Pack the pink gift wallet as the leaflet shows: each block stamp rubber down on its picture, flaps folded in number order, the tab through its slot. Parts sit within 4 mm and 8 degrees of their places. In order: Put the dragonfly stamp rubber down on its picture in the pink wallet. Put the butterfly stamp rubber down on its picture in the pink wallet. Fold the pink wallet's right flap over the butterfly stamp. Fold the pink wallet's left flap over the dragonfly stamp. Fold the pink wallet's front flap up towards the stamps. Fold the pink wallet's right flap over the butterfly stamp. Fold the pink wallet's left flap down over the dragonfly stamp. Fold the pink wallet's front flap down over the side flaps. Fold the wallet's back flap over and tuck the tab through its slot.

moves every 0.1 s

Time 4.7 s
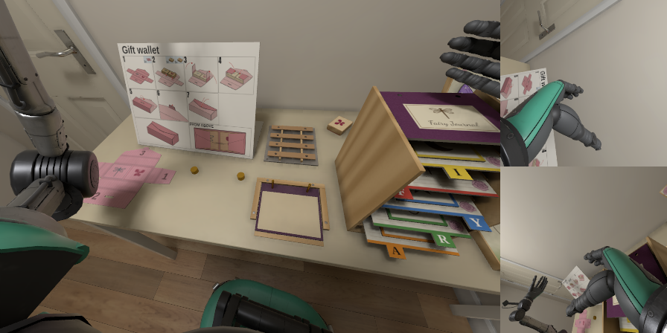C551 R566519304405483527525512596096t515488623i521606624m504606625r487607622l472604602e582594223 L447484364556493583578470445096t515512623i521394624m504394625r487393622l472396602e406557298 E517539

hold
Lm500502500
Li498500500m500519499r500511501l500502501
Li496500500m500544485r500542494l502524507
Li495500500m502556462r502564467l506554496
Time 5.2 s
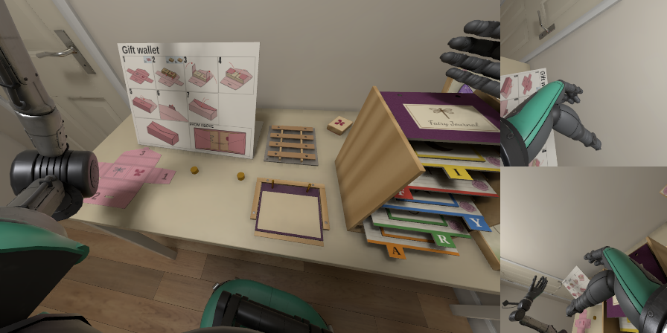C551 R566519304405483527525512596096t515488623i521606624m504606625r487607622l472604602e582594223 L447484364556493582577470445087t515512623i518395624m504426619r487420621l473409608e406557298 E517539

Li496500500m502543456r503553448l507562468
Lm502520467r502525452l504540454
Lm501505486l502513464
Lm500501493
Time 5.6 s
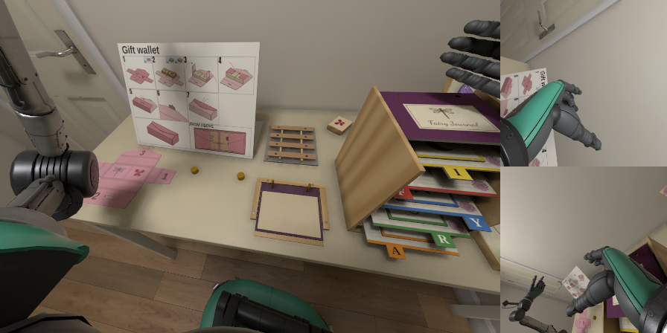C551 R566519304405483527525512596096t515488623i521606624m504606625r487607622l472604602e582594223 L447484364556493582577470445071t515512623i515395624m506457579r490460568l478461565e406557298 E517539

Lm500500495r500500498
R500496499e503496497 L500496499r500500499l501500498e507501502
R499489498e507487492 L499488497501500500500e520500505
R499480498501500500500e509476487 L499478496l500500498e530494505
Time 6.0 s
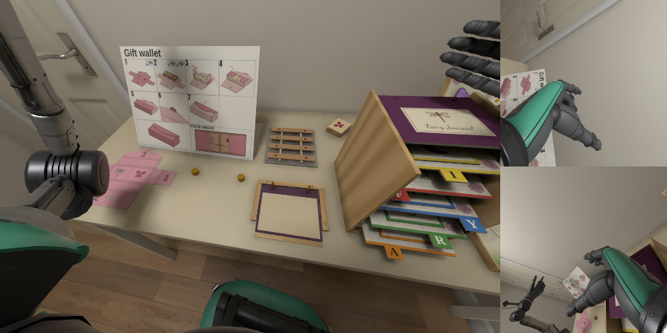C551 R566519305405483527525512596096t515488623i521606624m504606625r487607622l472604602e584593222 L447484364556492582577470444072t515512623i515395624m506457574r490460566l479461562e410559300 E517539

R500473497e509469487 L500472496l500500498e534487504
R500469498e510466489 L500468497e535481503
R500474499e506469490 L500474500l500500498e529482500
R500478501e504471491 L500477501e524482497
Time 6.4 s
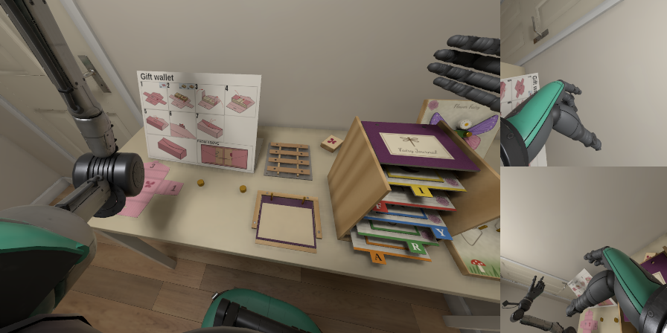C548 R568519309405482527525511596096t515488623i521606624m504606625r487607622l472604602e589592223 L448483368557492582577470444072t515512623i515395624m506457574r490460566l478461560e424563306 E517539

R500479501e502473492 L500480502e522483495
R500479501e502472492 L501479501e523483495
R500480500e502473492 L501479501e525483494
R500481501e503473491 L501481501e528483493
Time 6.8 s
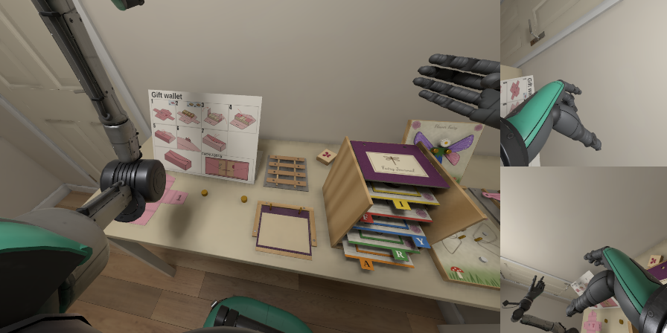C545 R570522314405482527525512596096t515488623i521606624m504606625r487607622l472604602e591593224 L450486374557492582577470444072t515512623i515395624m506457574r490460566l478461560e435568309 E517539

R501486501e501475489 L501487502e530487490
R501495502499500500500e501484491 L501495502e529494492
Le519499496
hold
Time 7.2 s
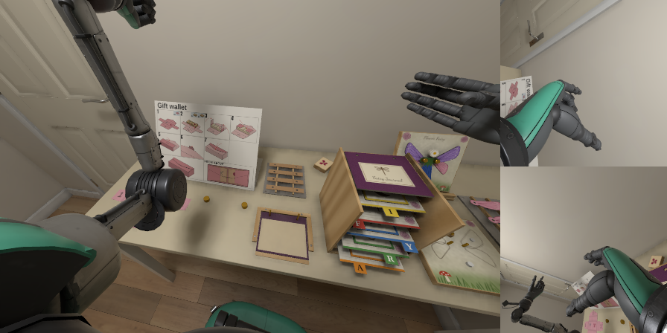C544 R571526317405483527525512596096t515488623i521606624m504606625r487607622l472604602e592593223 L451491377557493582577470444072t515512623i515395624m506457574r490460566l478461560e447571309 E517539

hold
hold
hold
L498499494500500501500
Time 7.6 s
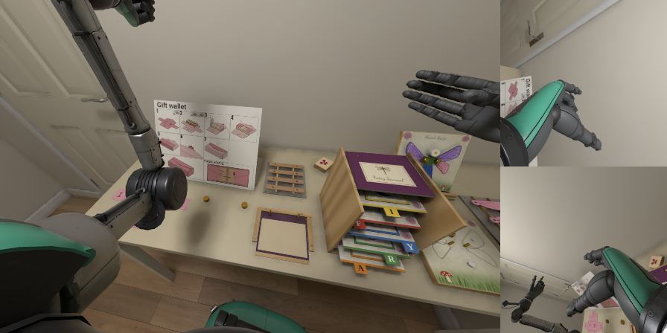C544 R571525317405483527525512596096t515488623i521606624m504606625r487607622l472604602e593592223 L451490377557492582577470444072t515512623i515395624m506457574r490460566l478461560e447571308 E517539

L497501490501502503500t500499500
L497502491504505507500
L498501496507508511500i500501500
L498501499509510513500
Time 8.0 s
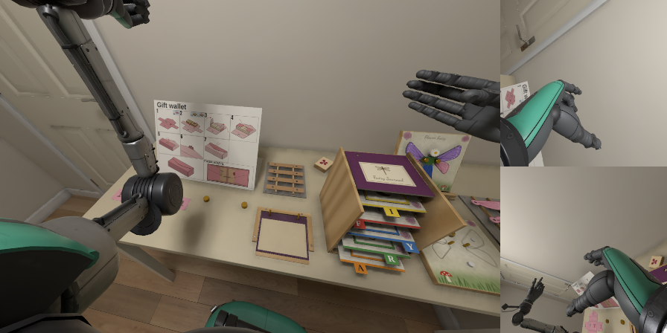C544 R571525317405483527525512596096t515488623i521606624m504606625r487607622l472604602e593592223 L451491374564494577575482436070t515511623i515396624m506457574r490460566l478461560e444573307 E517539

L498501499510511514500t500498501i500502501
L498501499510511514500t500500501i499500500
L498501499509511514500t500498501i500502501
L498502500509511514500t500499500i499500500
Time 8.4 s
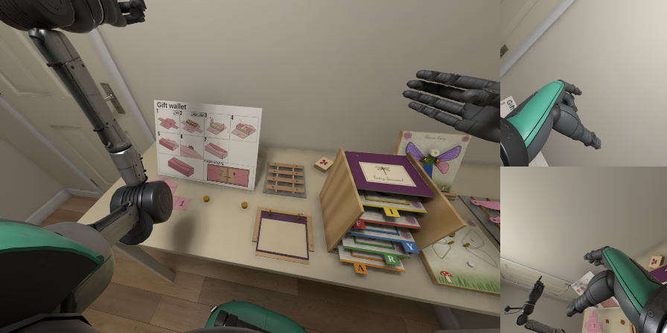C544 R571525317405483527525512596096t515488623i521606624m504606625r487607622l472604602e593592223 L450492373576498565565506425069t515510624i515397624m506457574r490460566l478461560e438577304 E517539

L498501500510511514500i500501500
L499501500510511513500i500499500
L499501500510511513500i501500500
L499502500509511513500
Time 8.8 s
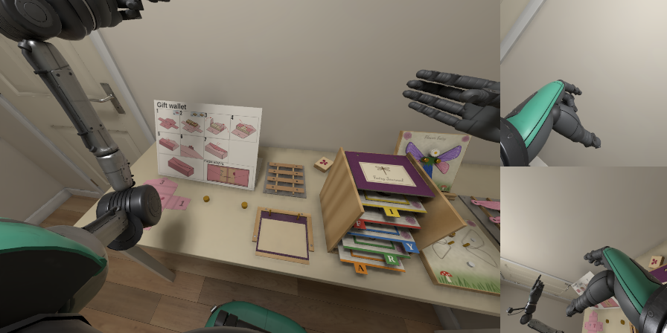C544 R571525317405483527525512596096t515488623i521606624m504606625r487607622l472604602e593592223 L450492373585505553550528418068t515509624i515396624m506457574r490460566l478461560e431579301 E517539

L499501500509511513500i500501500
L498501500510511513500
L499502500510511513500
L499502500510511513500
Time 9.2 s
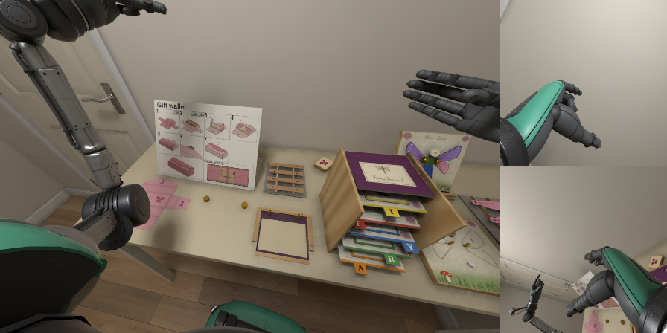C544 R571525317405483527525512596096t515488623i521606624m504606625r487607622l472604602e593592223 L450493372590515541530547417067t515509624i515397624m506457574r490460566l478461560e425577301 E517539

L499501500510511513500t500499501i500501501
L499501500510511513500
L499501500510511513500
L500502500510512513500
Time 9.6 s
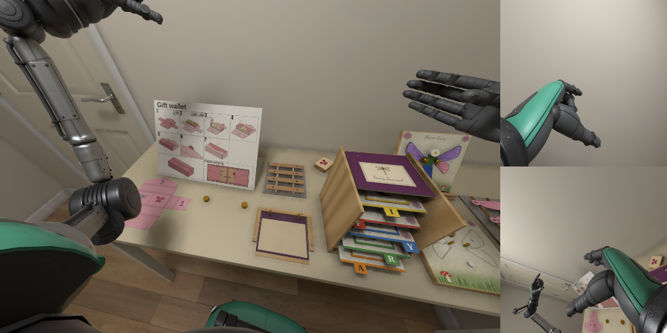C544 R571525317405483527525512596096t515488623i521606624m504606625r487607622l472604602e593592223 L450494372592526530507562422066t515509624i515398625m506457574r490460566l478461560e421573302 E517539

L500501500510512513500t500499500
L500501500510512513500
L499501500510511513500i500501500
L500502500510511513500
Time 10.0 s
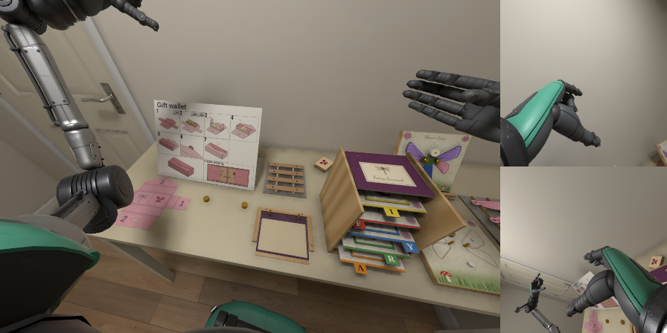C544 R571525316405483527525512596096t515488623i521606624m504606625r487607622l472604602e593592223 L450496371590539519483572432065t515508624i515399625m506457574r490460566l478461560e418567305 E517539

L499502500510512512500
L500502500510512512500t500499500
L499502500510512512500
L500502499510512512500
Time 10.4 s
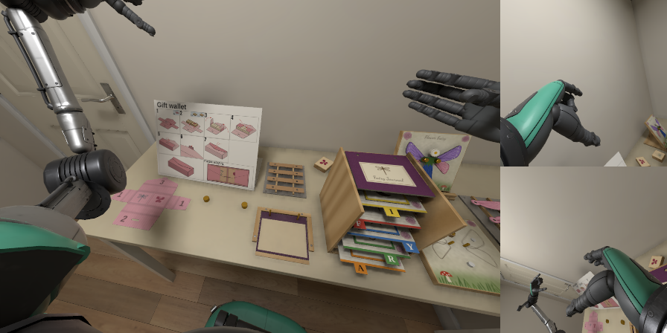C544 R571525316405483527525512596096t515488623i521606624m504606625r487607622l472604602e593592223 L450497371585552511460576448064t515507624i515399625m506457574r490460566l478461560e417559308 E517539

L500502499510512512500i500501500
L500502499511512512500
L499502500511512512500t500499500
L499502499511512512500
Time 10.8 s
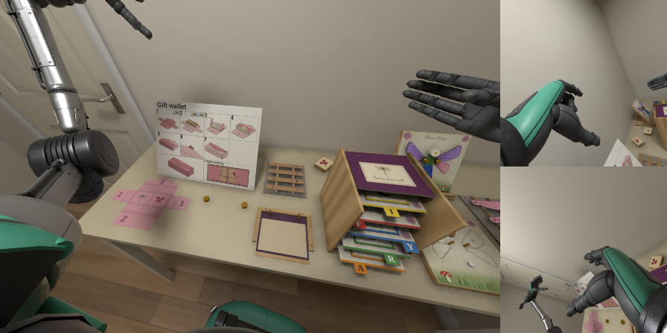C544 R571525316405483527525512596096t515488623i521606624m504606625r487607622l472604602e593592223 L449499371577564506441574468062t515506624i515400625m506457574r490460566l478461560e417549311 E517539

L499502499510512512500i500501500
L500503499510512512500
L500503499511512511500e497475501
L500504499511512511500e493475499
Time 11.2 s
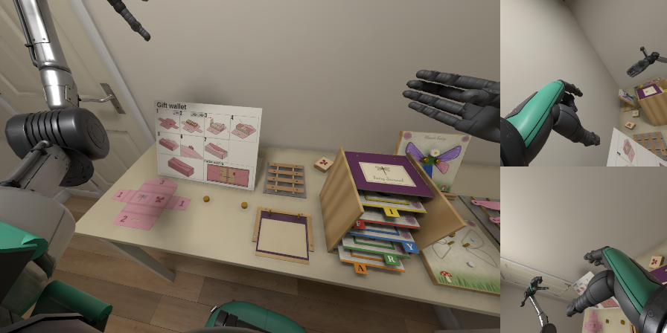C544 R571525317405483527525512596096t515488623i521606624m504606625r487607622l472604602e592592223 L449501370567574504426567491061t515506624i515402625m506457574r490460566l478461560e417539313 E517539

L498504499511512511500t500499500e492474497
L498505499511512511500e495474498
L499504499512512511500i500501500e498474498
L499505499512512511500e503477499
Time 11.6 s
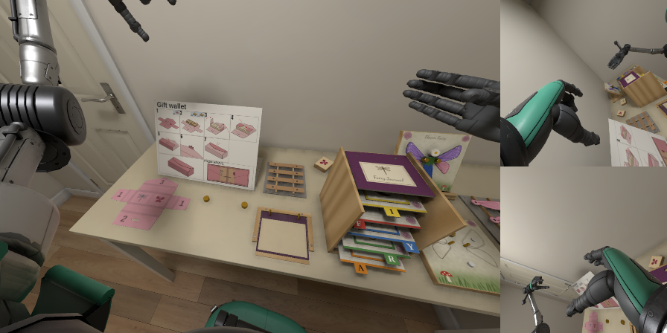C544 R571525316405483527525512596096t515488623i521606624m504606625r487607622l472604602e593592223 L448503370555583507417554514060t515505624i515402625m506457574r490460566l478461560e415529312 E517539

L499505498512512511500t500499500e500478497
L499506498512512511500e495478494
Re500501501 L497506498512512510500e493476492
Re498500501 L497506499512512510500e494477491
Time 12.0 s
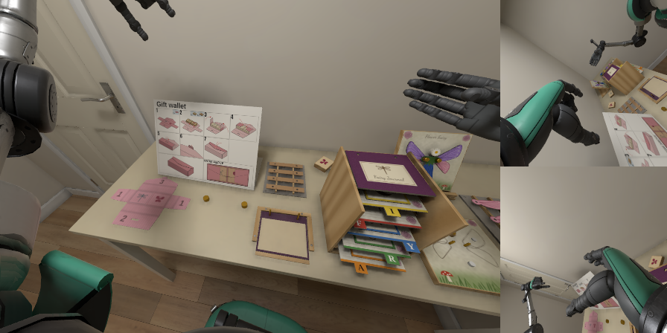C544 R571525316405483527525512596096t515488623i521606624m504606625r487607622l472604602e593592223 L447505370545588513415538537059t515504624i515403625m506457574r490460566l478461560e414519310 E517539

L497508499512511510500t500499500i500501500e494479493
L497509498512511510500e494486493
L497510498513511510500e493491494
L497511499513511510500e493496494
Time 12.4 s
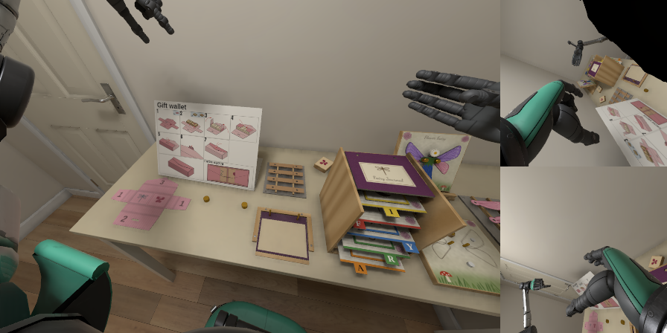C544 R571525317405483527525512596096t515488623i521606624m504606625r487607622l472604602e592592223 L446509370536590524418518555057t516503624i515404625m506457574r490460566l478461560e411513307 E517539

L497512499514511510500i500501500
L497512498514511510500
L496513498514510509500t500499500
L495515498515509509500
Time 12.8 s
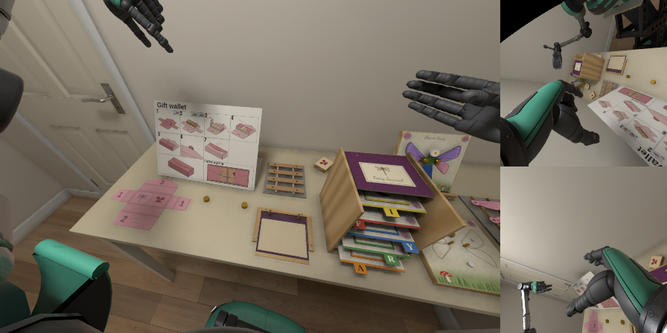C544 R571525317405483527525512596096t515488623i521606624m504606625r487607622l472604602e592593223 L444514370528588537426495567056t516502624i515405625m506457574r490460566l478461560e407515305 E517539

L495516499515509509500
L495518499516508509500
L495520499516507509500t499499500i499501500
L494522499516506510500
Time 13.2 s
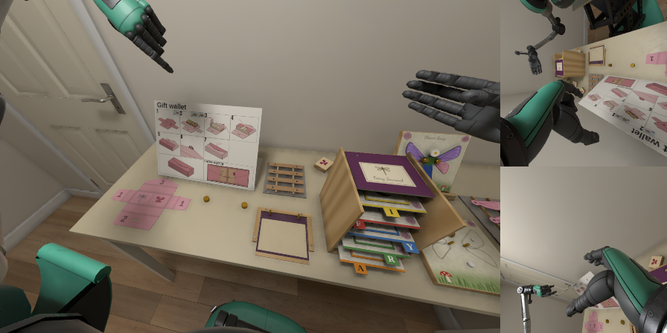C544 R571525317405483527525512596096t515488623i521606624m504606625r487607622l472604602e592593223 L442522370522581554436470570055t515501624i515405625m506457574r490460566l478461560e399520301 E517539

L493525500516505510500i500501500
L494529501516504510500
L494534502515503510500t500499500i500501500
L495541503511502507500
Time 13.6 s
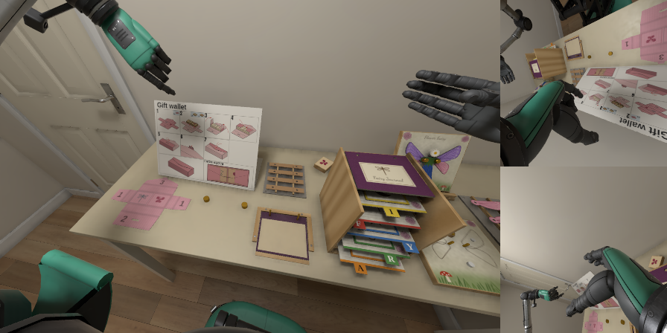C544 R571525317405483527525512596096t515488623i521606624m504606625r487607622l472604602e592593223 L439534372514570570445446564054t515500624i515406625m506457574r490460566l478461560e390526294 E517539

L497547505506501504500
L500542506
L502531505
L502515502
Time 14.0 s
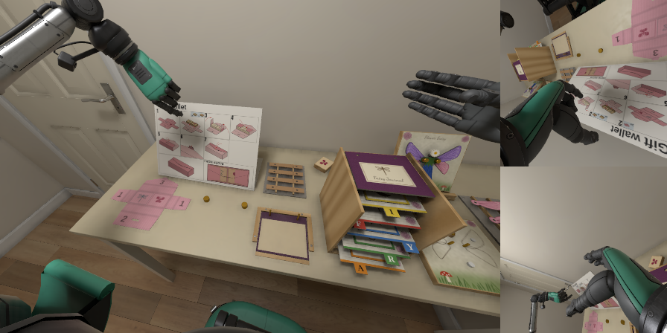C544 R571525317405483527525512596096t515488623i521606624m504606625r487607622l472604602e592592223 L439549374512568572446443562053t515500624i515406625m506457574r490460566l478461560e386530289 E517539

L501505500
hold
hold
hold
B500500498
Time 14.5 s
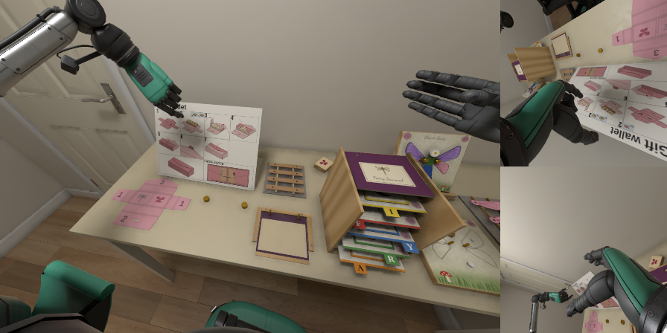C544 R571525317405483527525512596096t515488623i521606624m504606625r487607622l472604602e592593223 L439549374512568572446443562053t515500624i515406625m506457574r490460566l478461560e386531289 E517539

B501499491
B502498480
B503496468
B504495457
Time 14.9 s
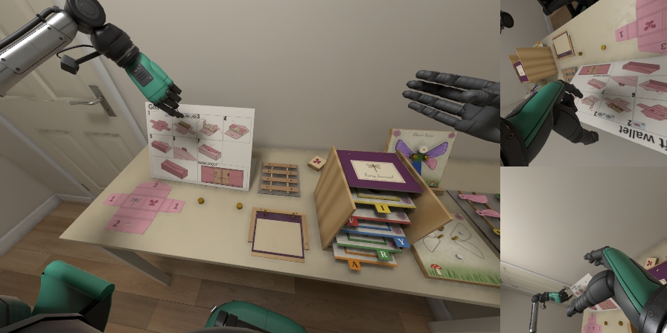C544 R571525317405483527525512596096t515488623i521606624m504606625r487607622l472604602e592593223 L439549374513568572446443562053t515500624i515406625m506457574r490460566l478461560e386531289 E517539

B505494448
B506494440
B506493432
B507492425
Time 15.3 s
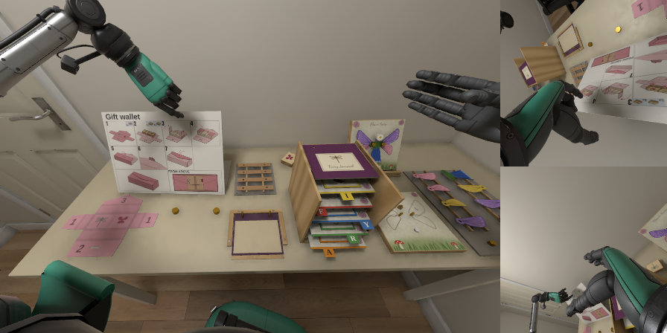C544 R571525317405483527525512596096t515488623i521606624m504606625r487607622l472604602e592593223 L439549374513568572446443562053t515500624i515406625m506457574r490460566l478461560e386531289 E517539

B507491420
B508490417
B508490415
B508490414
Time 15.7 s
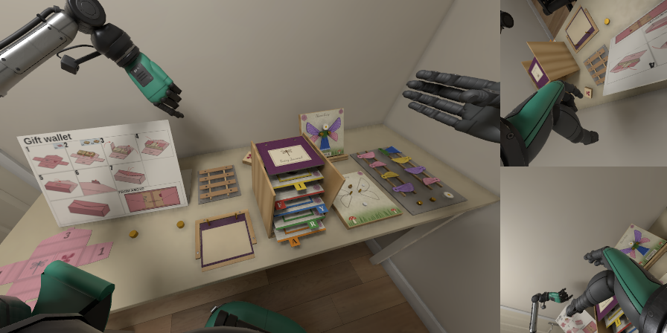C544 R571525317405483527525512596096t515488623i521606624m504606625r487607622l472604602e592592223 L439549374512568572446443562053t515500624i515406625m506457574r490460566l478461560e386531289 E517539

B507491415
B507491417
L500499499 B507491422
B507491427
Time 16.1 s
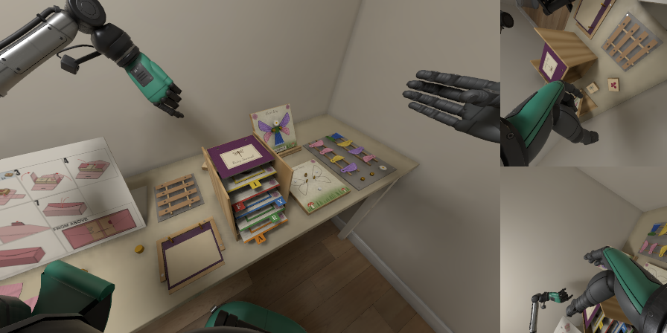C544 R571525317405483527525512596096t515488623i521606624m504606625r487607622l472604602e592593223 L439549374512568572446443562053t515500624i515406625m506457574r490460566l478461560e386531289 E517539

B506493434
B506494442
B505495451
B504495461
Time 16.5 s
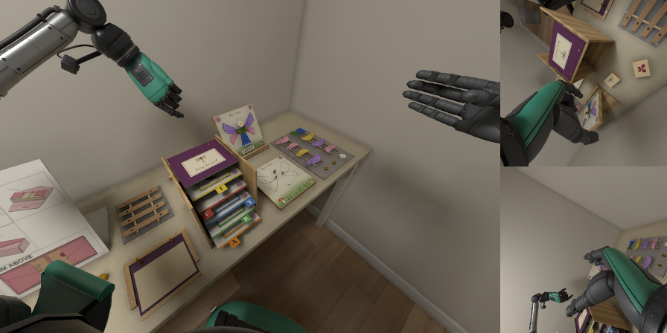C544 R571525317405483527525512596096t515488623i521606624m504606625r487607622l472604602e592593223 L439549374512568572446443562053t515500624i515406625m506457574r490460566l478461560e386531289 E517539

B502497471
B502498483
hold
hold
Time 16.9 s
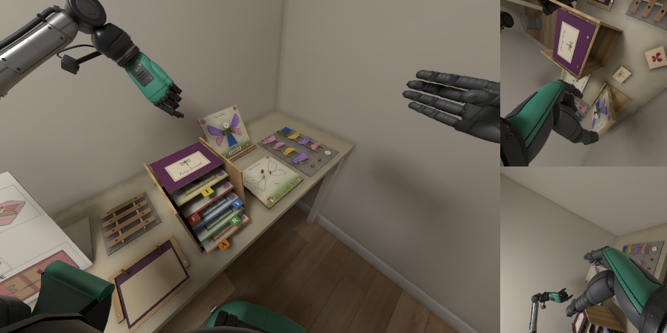C544 R571525317405483527525512596096t515488623i521606624m504606625r487607622l472604602e592593223 L439549374512568572446443562053t515500624i515406625m506457574r490460566l478461560e386531289 E517539

hold
hold
hold
L500509500498500500500
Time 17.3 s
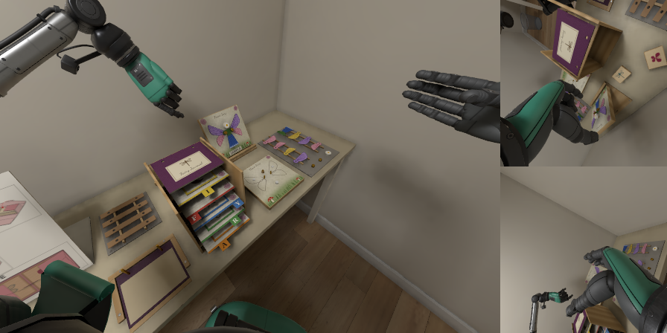C544 R571525317405483527525512596096t515488623i521606624m504606625r487607622l472604602e592593223 L439549374512568572446443562053t515500624i515406625m506457574r490460566l478461560e386531289 E517539

L500520500495501499500
L499535501490501499500
L498545502486501498500
L498551503483501498500
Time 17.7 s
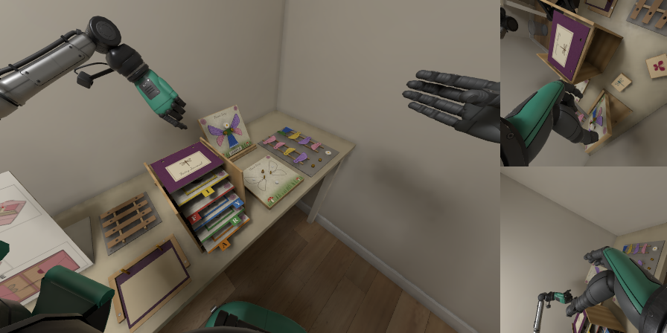C544 R571525317405483527525512596096t515488623i521606624m504606625r487607622l472604602e592593223 L439562374514576563446452569053t515500624i515406625m506457574r490460566l478461560e388533291 E517539

L499552503483501498500
L501552503483501498500
L502552502484501498500e518512517
L502552501486500498500e518512516
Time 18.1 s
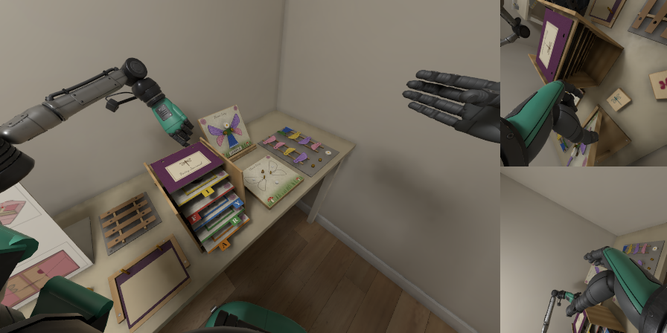C544 R571525317405483527525512596096t515488623i521606624m504606625r487607622l472604602e592592223 L439584375518589543446472580053t515500624i515406625m506457574r490460566l478461560e394538298 E517539

L503552500488499498500
L503552500490499498500
L502550500492499498500
L500541502495499499500
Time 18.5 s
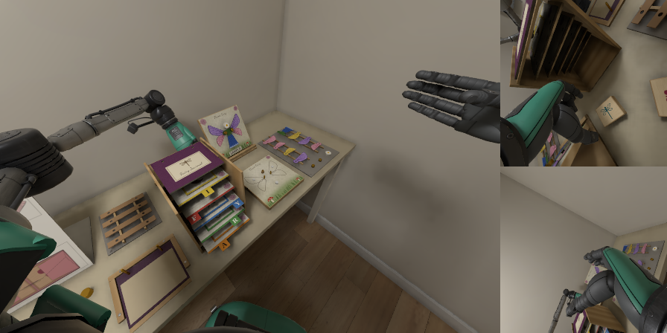C544 R571525317405483527526512596096t515488623i521606624m504606625r487607622l472604602e592593223 L440605374520593529445486582053t515500624i515406625m506457574r490460566l478461560e402545304 E517539

L499529502
L498515502
L499507501
L499502500
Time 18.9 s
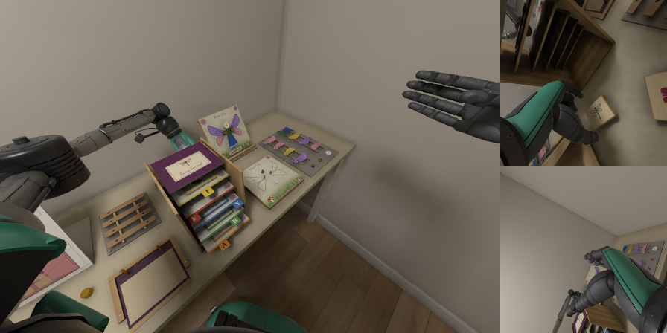C544 R571525317405483527525512596096t515488623i521606624m504606625r487607622l472604602e592593223 L440614375520594528444488582053t515500624i515406625m506457574r490460566l478461560e406549305 E517539

hold
hold
hold
L499502500t500499500i500501500
L499506500t500498500i500502500
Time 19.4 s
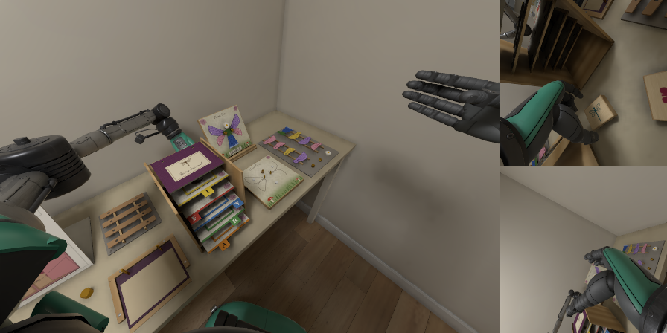C544 R571525317405483527525512596096t515488623i521606624m504606625r487607622l472604602e592593223 L440615375520594528444488582053t515500624i515407625m506457574r490460566l478461560e405549305 E517539

L499511500t500494501i500506501r500500499
L499514501t500498500i500503500
L499515501t500495500i500505500
L499515500t501489500i501511500m500500497r500500497l501499498
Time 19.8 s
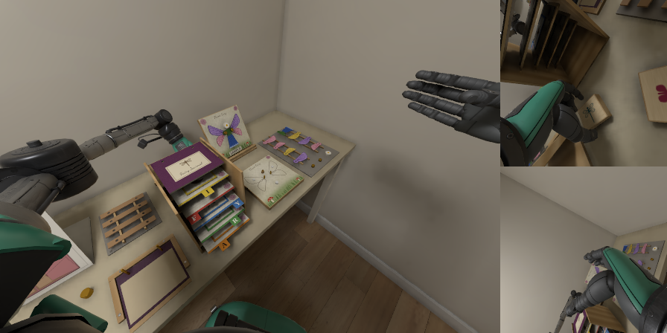C544 R571525317405483527525512596096t515488623i521606624m504606625r487607622l472604602e592593223 L439620375520594528444488582045t515495625i515412625m506457574r490460566l478461559e407551306 E517539

L499512500t500499500i500502500m501500500r500500501l501500500
L500509500t500503500i500497500m500500501r500500501
hold
hold
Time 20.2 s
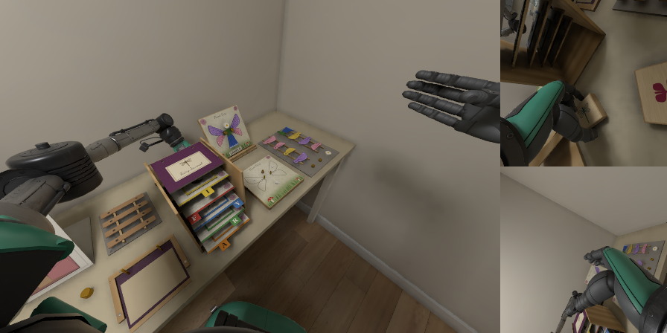C544 R571525317405483527525512596096t515488623i521606624m504606625r487607622l472604602e592593223 L439623376520594528444488582046t515496625i515413626m506457574r490460566l479461559e409553306 E517539

Li500496500
Li500495500
hold
Lt500496500i501504500
Lt500490500i501510500
Lt500489500
L499501500t500490500i500511500
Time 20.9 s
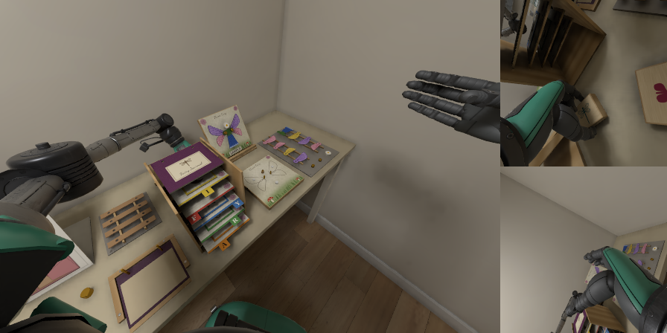C544 R571525317405483527525512596096t515488623i521606624m504606625r487607622l472604602e592593223 L439623375520594528444488582036t515489625i515419626m506457574r490460566l479461559e409553306 E517539

Lt500501500i500500499
L499501500t500497499i501505499m500500498r500500498l500500499
Lt501491499i502510499m500500497r500500497l500500497
Lt501488499i502512499m500500497l501500497
